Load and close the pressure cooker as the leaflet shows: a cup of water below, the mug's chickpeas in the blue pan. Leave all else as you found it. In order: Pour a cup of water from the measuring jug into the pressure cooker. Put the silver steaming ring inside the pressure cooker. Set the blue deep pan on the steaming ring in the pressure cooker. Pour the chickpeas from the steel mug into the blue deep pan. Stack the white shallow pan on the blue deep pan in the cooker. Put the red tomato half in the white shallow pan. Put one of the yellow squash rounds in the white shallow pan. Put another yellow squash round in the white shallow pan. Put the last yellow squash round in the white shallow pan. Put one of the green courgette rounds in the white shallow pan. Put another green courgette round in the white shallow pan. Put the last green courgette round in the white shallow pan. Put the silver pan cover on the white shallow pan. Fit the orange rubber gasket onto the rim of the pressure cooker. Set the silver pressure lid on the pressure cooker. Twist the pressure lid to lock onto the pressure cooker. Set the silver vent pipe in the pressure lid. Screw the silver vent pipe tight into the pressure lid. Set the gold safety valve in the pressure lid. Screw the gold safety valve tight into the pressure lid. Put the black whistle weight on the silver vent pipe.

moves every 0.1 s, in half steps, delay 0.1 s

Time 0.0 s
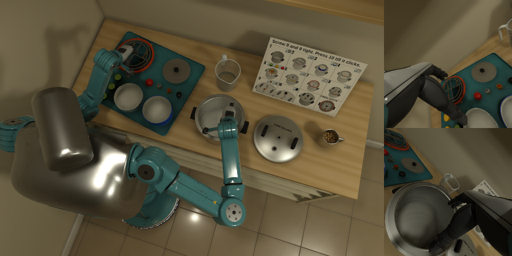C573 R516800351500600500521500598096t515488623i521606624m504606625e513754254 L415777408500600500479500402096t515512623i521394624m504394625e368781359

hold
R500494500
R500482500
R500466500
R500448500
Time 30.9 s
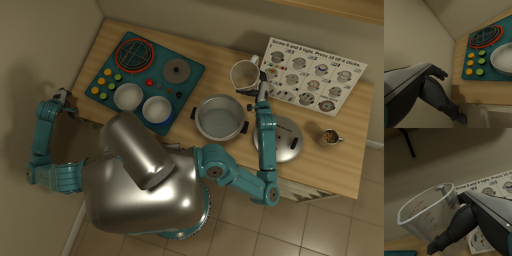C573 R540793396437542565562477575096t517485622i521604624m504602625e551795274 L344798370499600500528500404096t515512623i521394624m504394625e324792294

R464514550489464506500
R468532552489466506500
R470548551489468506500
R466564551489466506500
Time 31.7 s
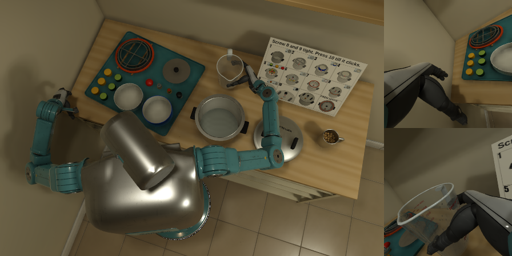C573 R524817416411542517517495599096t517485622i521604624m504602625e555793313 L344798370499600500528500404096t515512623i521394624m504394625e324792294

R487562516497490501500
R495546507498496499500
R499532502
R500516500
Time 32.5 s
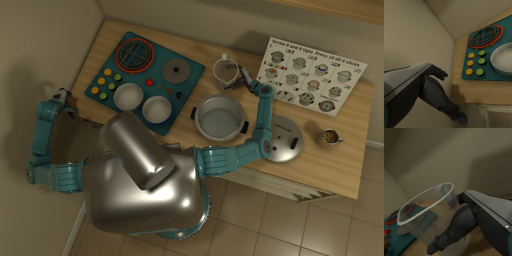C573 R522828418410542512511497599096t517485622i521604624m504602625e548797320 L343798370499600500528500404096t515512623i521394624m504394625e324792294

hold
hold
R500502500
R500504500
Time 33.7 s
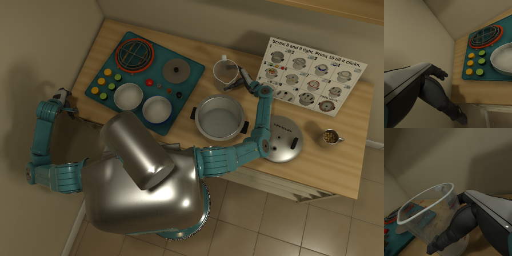C573 R522831418410542512511497599096t518485622i521604624m504602625e547798321 L343798370499600500528500404096t515512623i521394624m504394625e324792294

R501498498
hold
hold
R500500500
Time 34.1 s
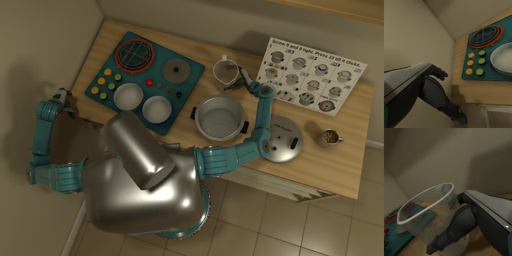C573 R522831418410543512511497599096t518485622i521604624m504602625e547798320 L344798370499600500528500404096t515512623i521394624m504394625e324792294

hold
hold
Rt498521504i500483503m500486500
Rt499500500i500500501m500499500
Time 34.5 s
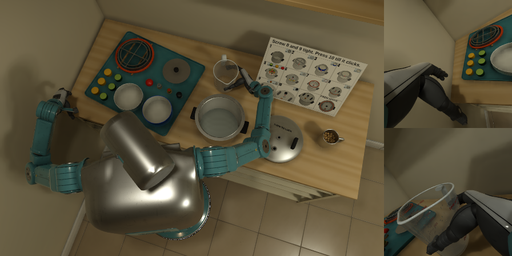C573 R522831418410542512511497599096t518485622i521604624m504602625e547798320 L343798370499600500528500404096t515512623i521394624m504394625e324792294

Rt500499500i500501500m500501500
Rt500498499m500501500
Rt500499500i500499501m500501501
Ri500501500m500502500
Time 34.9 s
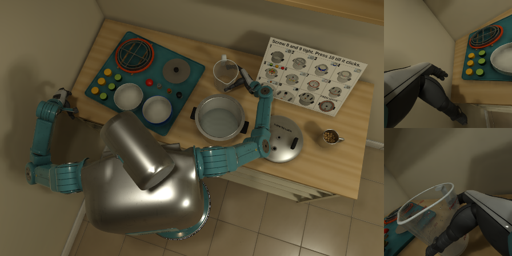C573 R522831418410542512511497599096t518480620i521608623m504605625e547798320 L343798370499600500528500404096t515512623i521394624m504394625e324792294

Rt499499499i500505498m500508497
Rt498494496i500509494m500513493
Rt497490492i500519487m500516489
Rt500490493i500514489m500512491
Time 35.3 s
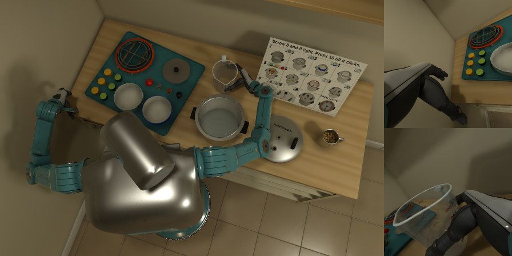C573 R522831418410542512511497599096t517476618i521613621m504614621e547798320 L343798370499600500528500404096t515512623i521394624m504394625e324792294

Rt498495496i500506494m500506495
Rt499499499i500500499
Rt499501500
hold
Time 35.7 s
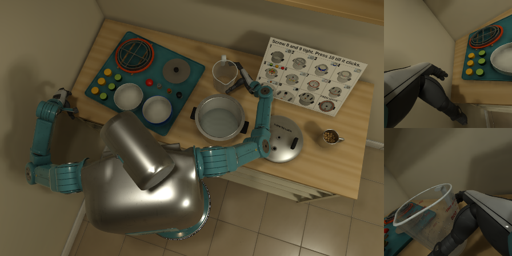C573 R522831418410542512511497599096t515470613i521624613m504623614e547798320 L343798370499600500528500404096t515512623i521394624m504394625e324792294

Ri500499500
hold
hold
hold
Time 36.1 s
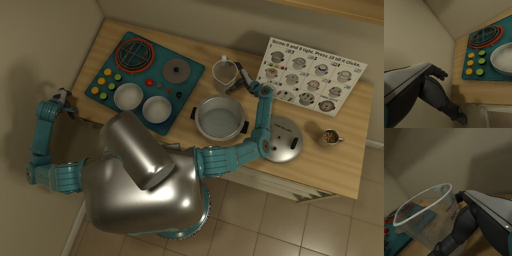C573 R522831418410542512511497599096t515470613i521623613m504623614e547798320 L343798370499600500528500404096t515512623i521394624m504394625e324792294

R504496500
R512490498
R519480497
R528468496
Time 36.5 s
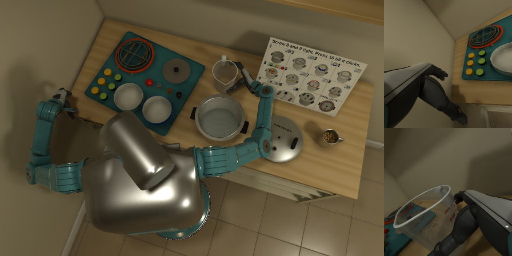C573 R523829418410542512512497599096t515470613i521623613m504623614e547797320 L343798370499600500528500404096t515512623i521394624m504394625e324792294

R532458496
R532452496
R528450496
R523448497
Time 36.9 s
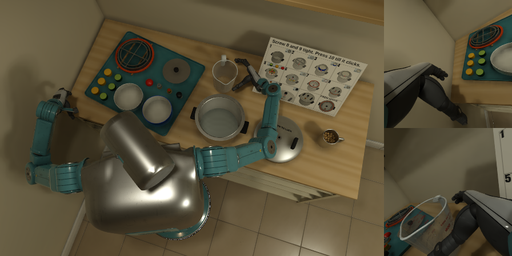C573 R530820417410543512512497599096t515470613i521623613m504623614e552794319 L343798370499600500528500404096t515512623i521394624m504394625e324792294

R522446498
R520446498
R516454498
R512468498
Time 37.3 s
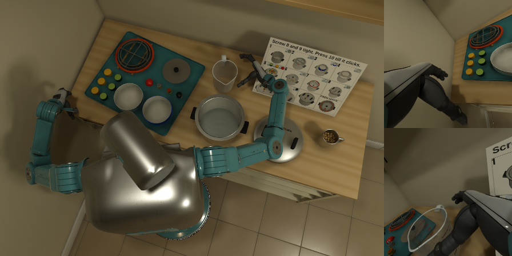C573 R534809416410543512512497599096t515470613i521623613m504623614e557789318 L343798370499600500528500404096t515512623i521394624m504394625e324792294

R507482499
R503492499
R500498500
hold
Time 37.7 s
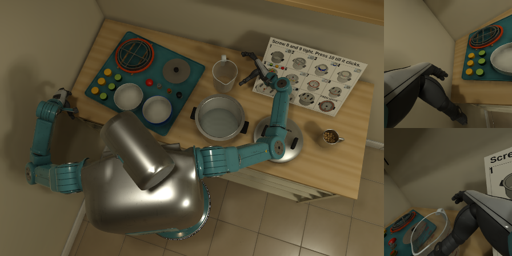C573 R535805416410542512511497599096t515470613i521623613m504623614e558787317 L343798370499600500528500404096t515512623i521394624m504394625e324792294

hold
R500494500 L500494500
R500480500e485498505 L500480500e495476496
R500464500e473490508 L500464500e494454493
